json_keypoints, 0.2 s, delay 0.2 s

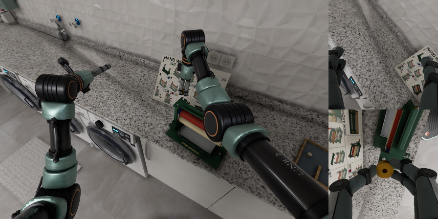R 672 -96 275, 0 0 -100, -94 35 0, 18, tips 0 -17 144, 12 17 146, -12 19 146. L 634 290 383, 87 7 -49, 29 -87 40, 126, tips 0 75 145, 12 -74 147, -12 -74 147. Base. Head 0 49. Camera 134 3 757, 66 0 -75, 0 -100 0
{"right": {"points": [672.1, -96.2, 395.5, 690.2, -102.8, 275.5, 654.6, -89.7, 275.4], "thumb": [0.0, -17.1, 144.4], "index": [11.5, 16.9, 145.9], "middle": [-11.5, 18.9, 145.9]}, "left": {"points": [529.5, 281.5, 441.8, 655.4, 226.5, 412.3, 612.4, 353.4, 354.1], "thumb": [0.0, 75.1, 145.4], "index": [11.5, -74.1, 146.5], "middle": [-11.5, -74.1, 146.5]}, "base": [0.0, 0.0, 0.000], "head": [0.001, 0.850]}

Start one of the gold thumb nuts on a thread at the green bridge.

{"right": {"points": [672.0, -95.8, 387.1, 683.1, -99.8, 267.1, 661.1, -91.9, 267.1], "thumb": [0.0, 6.0, 133.1], "index": [11.5, -1.3, 138.4], "middle": [-11.5, -0.4, 138.5]}, "left": {"points": [528.7, 279.2, 442.7, 654.7, 224.2, 413.3, 611.6, 351.1, 355.1]}, "base": [0.0, 0.1, 0.000], "head": [-0.002, 0.850]}
